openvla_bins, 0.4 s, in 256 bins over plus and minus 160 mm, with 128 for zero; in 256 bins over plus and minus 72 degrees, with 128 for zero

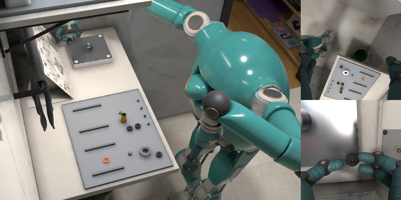R -381 -289 2004, -6 67 74, -96 17 -23, 23, tips 0 -21 130, 12 19 131, -12 20 131. L 158 169 1260, -5 67 74, -76 45 -47, 126, tips 0 75 145, 12 -74 147, -12 -74 147. Base. Camera 1350, 6 -68 -74

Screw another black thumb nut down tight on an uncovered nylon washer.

163 151 82 131 88 84 48 128 129 127 128 126 128 128 128 128 128 128 128 128 128 128 255 128 128 128 128 128 128 128 128 128 128 128 128
